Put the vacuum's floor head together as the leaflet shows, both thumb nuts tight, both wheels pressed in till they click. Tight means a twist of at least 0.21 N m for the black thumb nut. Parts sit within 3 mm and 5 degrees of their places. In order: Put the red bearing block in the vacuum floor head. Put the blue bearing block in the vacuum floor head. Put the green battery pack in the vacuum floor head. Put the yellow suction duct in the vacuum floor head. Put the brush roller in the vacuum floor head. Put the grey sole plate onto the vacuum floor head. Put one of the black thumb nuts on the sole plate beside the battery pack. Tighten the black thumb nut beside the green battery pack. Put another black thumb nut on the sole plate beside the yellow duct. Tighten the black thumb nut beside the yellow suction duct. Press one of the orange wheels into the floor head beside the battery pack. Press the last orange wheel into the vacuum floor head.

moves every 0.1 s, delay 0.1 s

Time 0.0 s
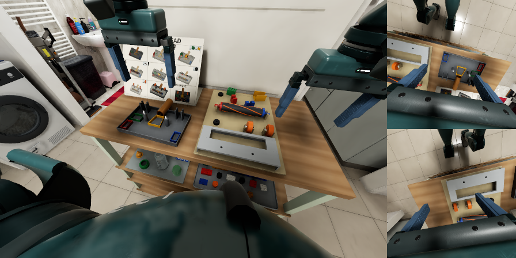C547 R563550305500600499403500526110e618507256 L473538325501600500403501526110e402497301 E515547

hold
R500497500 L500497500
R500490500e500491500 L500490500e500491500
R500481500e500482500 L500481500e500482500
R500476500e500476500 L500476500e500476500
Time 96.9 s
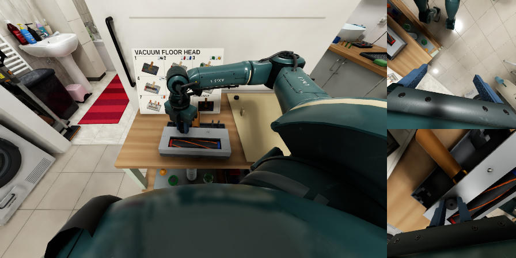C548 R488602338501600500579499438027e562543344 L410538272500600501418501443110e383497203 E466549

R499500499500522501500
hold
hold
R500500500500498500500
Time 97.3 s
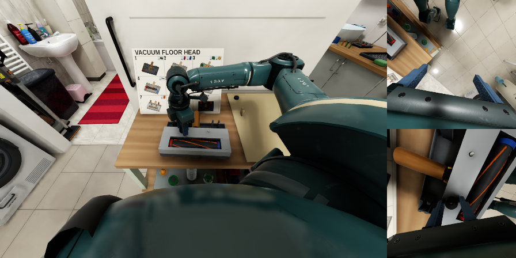C548 R488602338501600500552499414038e562544344 L410538272500600501418501443110e383497203 E466549

R500500500500486500500
R500500500500472500500e500497500
R500500500500457500500
R500500500500447500500
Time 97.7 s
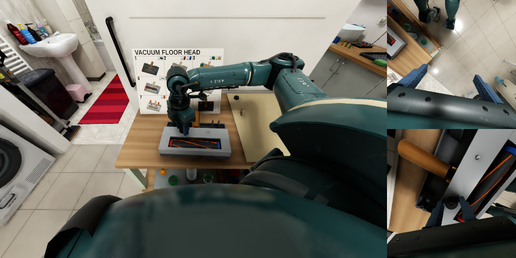C548 R488602338501600500567499426038e563544344 L410538272500600501418501443110e383497203 E466549

R500501500500443499500
R500500500500442499500e499495501
R500500500500442500500
R500499500500441500500
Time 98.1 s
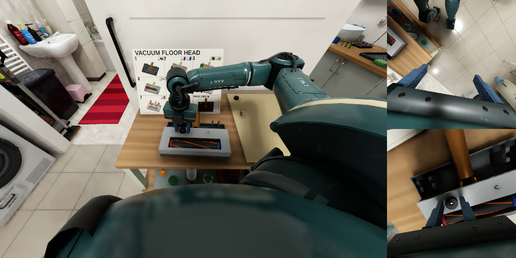C548 R488602338501600500600499495038e562543344 L410538272500600501418501443110e383497203 E466549

R500499500500441500500
R500500500500442499500
R500500500500442499500
R499500500500441500500e500497500
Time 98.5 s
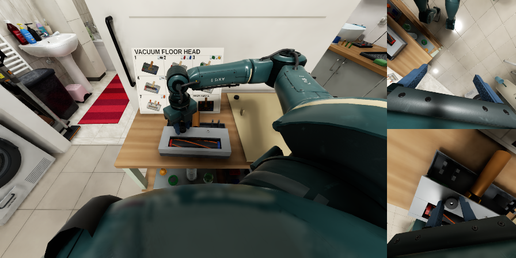C548 R488601338501600500571499571038e562542344 L411537272500600501418501443110e384497203 E466549

R500500500500441500500
R500500501500441500500
R500500500500442499500
R500500500500442499500
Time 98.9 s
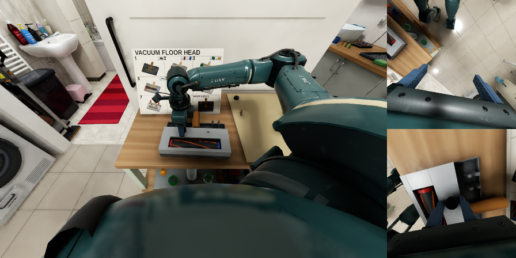C548 R488602338500600500484500599038e562542344 L410538272500600501418501443110e383497203 E466549

R500500500500442499500e500495501
R500500500500442499500 Le500501500
R500499500500441499500
R500499500499441500500
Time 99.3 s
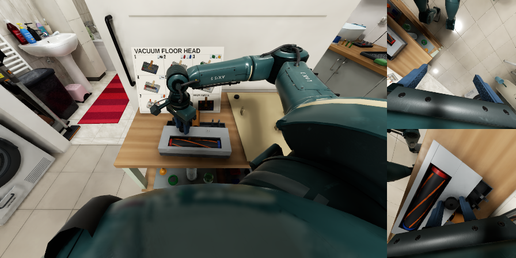C548 R488601338501600501423500564038e562539344 L411537272500600501418501443110e384497203 E466549

R500501500499442499500
R500500500500442499500
R500500500500441500500
R500500500500441500500
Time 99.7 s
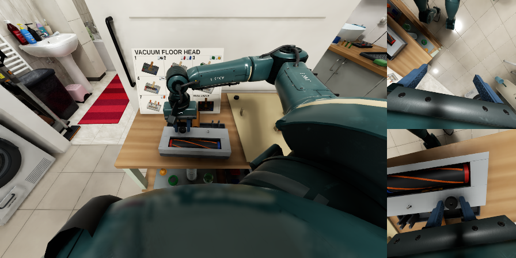C548 R488602338501600501403501475038e562540344 L410538272500600501418501443110e383497203 E466549

R500500500500442499500
R500500500500443499500
R500500500500451499500
R500500500500462500480
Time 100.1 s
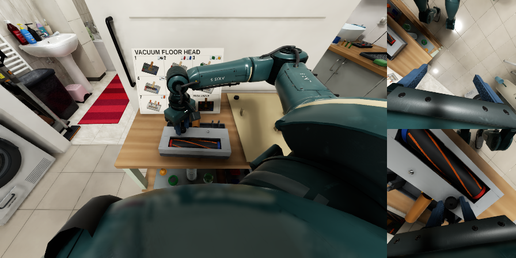C548 R488601338501600500444501417038e562540344 L410537272500600501418501443110e383497203 E466549

R500500500500478500500
R500500500500491500500
hold
hold
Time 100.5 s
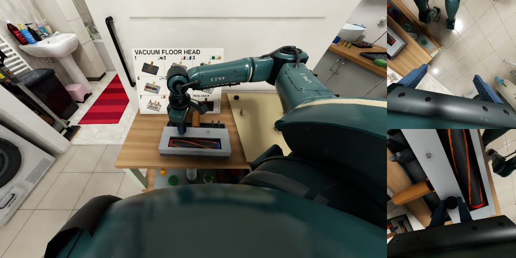C548 R488601338500600500478501402027e562540344 L410537272500600501418501443110e383497203 E466549

hold
R500500500500514500500e499496501
R500501500500529500500
R500501500500543500500
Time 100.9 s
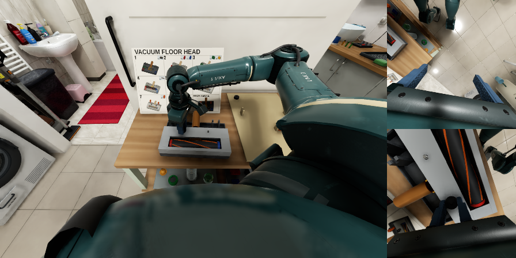C548 R488601338501600501466501406026e562539344 L410537272500600501418501443110e383497203 E466549

R500501500500552500500
R500501499500558501500
R500501499500559501500
R500501499500558501500e500499500
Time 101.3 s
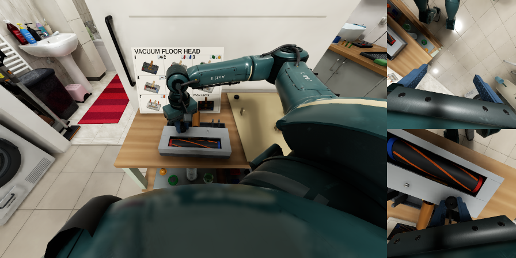C548 R488601338501600501411501455026e562539344 L411537272500600501418501443110e384497203 E466549

R500501499500558501500
R500501499500559501500
R499501499500559502500
R499501499500559502500
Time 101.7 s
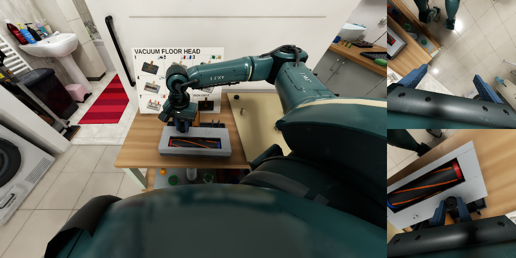C548 R488601338502600500406501535026e562539344 L410537272500600501418501443110e384497203 E466549

R499501499500558501500
R499501499500558501500e501499500
R499501500501559501500
R499501500501559501500
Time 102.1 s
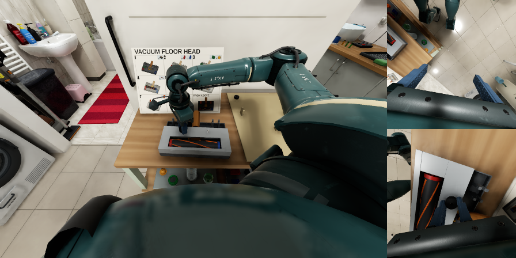C548 R488601338501600500464501593026e562540344 L410537272500600501418501443110e384497203 E466549

R499501500501558501500
R499501500501558501500
R499501500501559501500
R499501500501559501500e500499500
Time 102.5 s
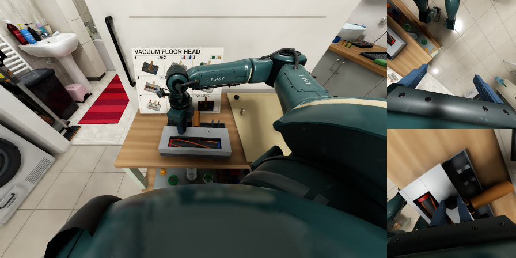C548 R488601338501600500544500590026e562541344 L410537272500600501418501443110e383497203 E466549

R499501500501559501500
R499501500501559501500
R499501500500558501500
R499501500500558501500
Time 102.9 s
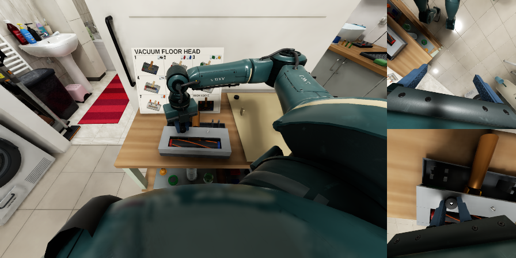C548 R488601338501600500596499526026e562541344 L410537272500600501418501443110e384497203 E466549

R499501500500559501500
R500501500500559501500e500501499
R500501500501557501500
R500501500501549501500
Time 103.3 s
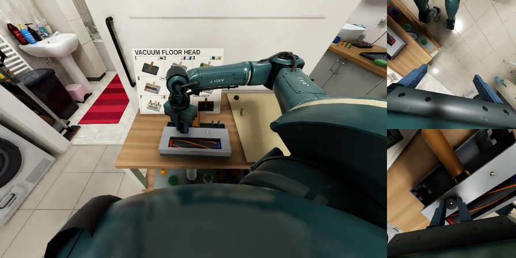C548 R488603338501600500584499446026e562544344 L410538272500600501418501443110e384498203 E466549

R500501500501539501512
R500501500500522501500
R500500500500508501500
hold
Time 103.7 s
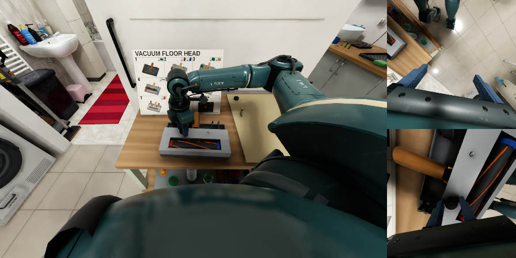C548 R488603338501600500552500414038e563545344 L410539272500600501418501443110e383498203 E466549

R500500500501498500500
R500500500501486500500
R500500500500472499500e499496501
R500500500500457499500
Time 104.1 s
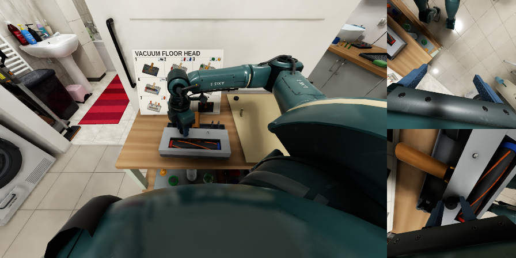C548 R488603338500600501562500422038e563545344 L410539272500600501418501443110e383498203 E466549

R499499500500447499500
R500499500500443500500
R500500501500442500500
R500500500500442499500e500495501
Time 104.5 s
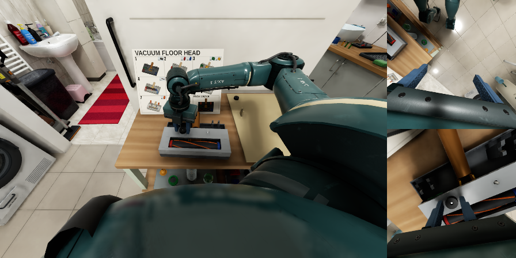C548 R488602338500600501600500495038e563544344 L410538272500600501418501443110e383497203 E466549

R500500500500442499500
R500499500500442499500
R500499500500441499500
R500501500500441499500
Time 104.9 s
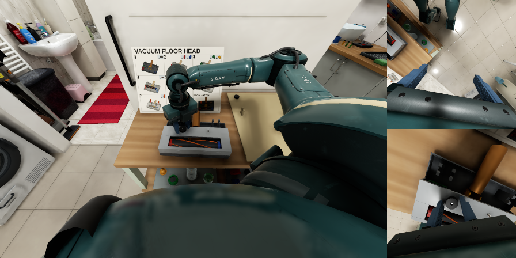C548 R488600338501600501578499563038e562541344 L411536272500600501418501443110e384497203 E466549

R500501500499441500500
R500500500499442500500e501495500
R500500500500442499500
R500500500500442499500
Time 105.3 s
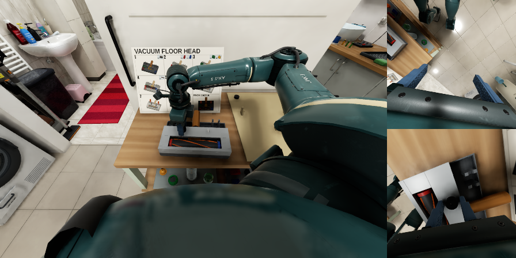C548 R488601338501600500506500600038e562540344 L410536272500600501418501443110e384497203 E466549

R500500500500441499500
R500500500500441500500
R500500500500442500500
R500500500500442499500e500498500
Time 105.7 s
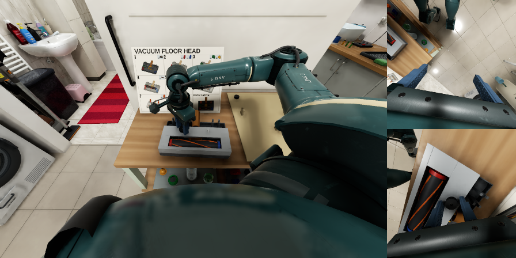C548 R488601338500600501422500563038e562540344 L410536272500600501418501443110e384497203 E466549

R500500500500442499500
R500500500500442499500
R500501500500441499500
R500500500500441499500e500495501
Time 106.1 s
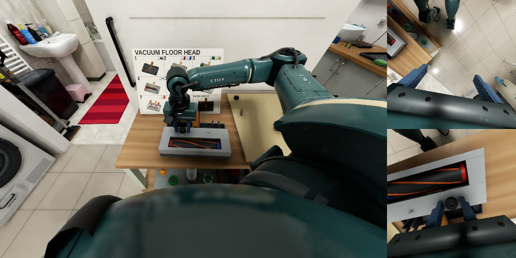C548 R488602338501600501400501496038e562541344 L410538272500600501418501443110e383497203 E466549

R500500500499441499500
R500499500499442499500
R500499500500444500500
R500500500500451500500
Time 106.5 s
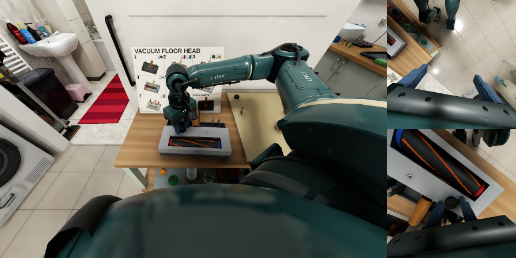C548 R488600338501600500444501417038e562538344 L411536272500600501418501443110e384497203 E466549

R500500500500461500480
R500500500500478500500
R500501500500492500500
hold
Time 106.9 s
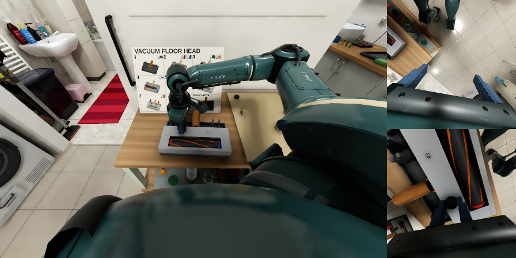C548 R488600338500600500477500403027e562539344 L410536272500600501418501443110e384497203 E466549

hold
hold
R500500500500514500500
R500500500500529500500
R500500500500544500500
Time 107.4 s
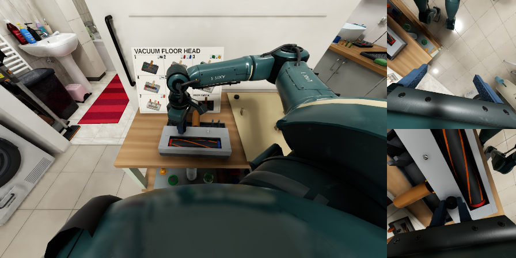C548 R488600338501600500465501406026e562539344 L410536272500600501418501443110e384497203 E466549

R500500500500553500500
R500500500500557501500
R500500500500558501500e500498500
R500501500500558501500
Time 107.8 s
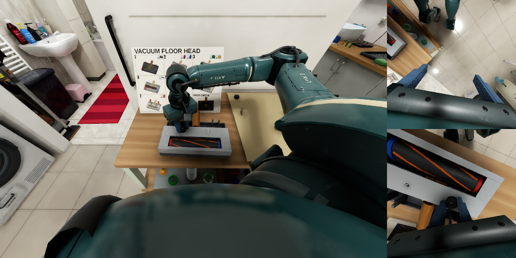C548 R488600338501600500411501455026e562540344 L410536272500600501418501443110e384497203 E466549

R500501500500559501500
R500501500500559501500
R500501500500558501500
R499501500501558501500
